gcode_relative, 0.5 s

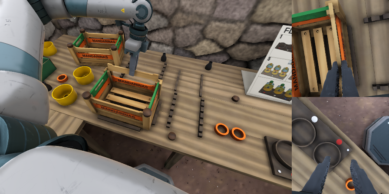R 385 -440 217, 0 0 -100, -65 76 0, 46. L 511 270 145, -19 13 -97, 98 10 -18, 7. Base. Head 24 53. Camera 122 28 559, 54 24 -80, 40 -92 0

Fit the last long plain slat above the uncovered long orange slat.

T2 G91 G1 X-3.2 Y0.4 Z-9.8 A0.9 B-8.5 C-0.1 S0.0
